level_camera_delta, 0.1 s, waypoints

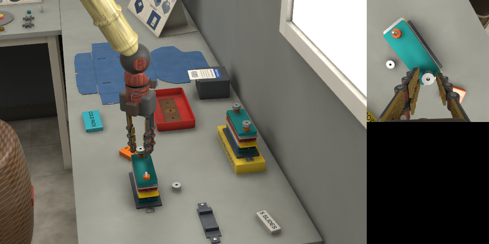R -132 947 1457, 0 100 0, -93 0 37, 35. Base. Camera 1059, -1 51 86, 100 1 0

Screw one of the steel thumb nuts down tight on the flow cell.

R499499499500416500500 B500500500
